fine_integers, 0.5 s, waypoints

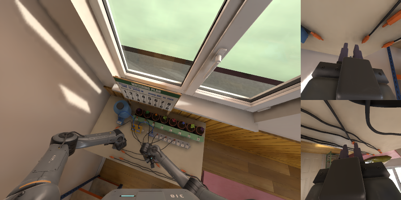R 93 -28 51, -46 -30 -84, 55 -84 0, 20. L 242 316 51, 10 49 -87, -99 17 -2, 20. Base. Head 0 66. Camera 219 0 1018, 41 0 -91, 0 -100 0
9318,-2813,5106,27436,8227,-8187,2045,24200,31637,5082,-17394,20579,4461,2041,0,0,0,4,11535

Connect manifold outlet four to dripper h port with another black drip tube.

8571,-3294,5054,26380,10216,-7855,2045,32586,33288,5658,-24389,17893,1614,2041,-6,1,1,6,11534
